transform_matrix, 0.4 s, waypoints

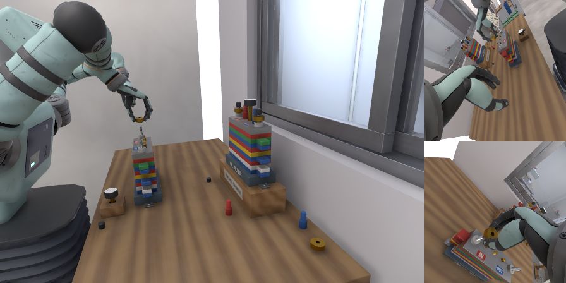R 421 68 1026, 1 0 -100, 100 -1 1, 22, tips 13 20 105, 20 55 105, 6 55 106. L 371 340 1041, 0 0 -100, -50 87 0, 34, tips 13 -16 104, 20 -62 105, 5 -63 105. Base. Camera 450 -800 1180, 23 93 -28, 97 -25 -5
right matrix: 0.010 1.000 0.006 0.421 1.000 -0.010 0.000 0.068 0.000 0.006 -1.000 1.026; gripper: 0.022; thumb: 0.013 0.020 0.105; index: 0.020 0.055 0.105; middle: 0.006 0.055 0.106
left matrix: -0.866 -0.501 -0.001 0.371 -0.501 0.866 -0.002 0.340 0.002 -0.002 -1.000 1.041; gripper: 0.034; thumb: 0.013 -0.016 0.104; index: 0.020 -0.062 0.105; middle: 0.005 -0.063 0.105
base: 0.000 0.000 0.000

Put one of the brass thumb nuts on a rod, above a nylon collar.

right matrix: 0.003 1.000 0.002 0.420 1.000 -0.003 0.006 0.069 0.006 0.002 -1.000 1.022; gripper: 0.007; thumb: 0.014 0.037 0.101; index: 0.019 0.048 0.103; middle: 0.005 0.045 0.102
left matrix: -0.866 -0.501 -0.001 0.371 -0.501 0.866 -0.002 0.340 0.002 -0.001 -1.000 1.041; index: 0.020 -0.063 0.105
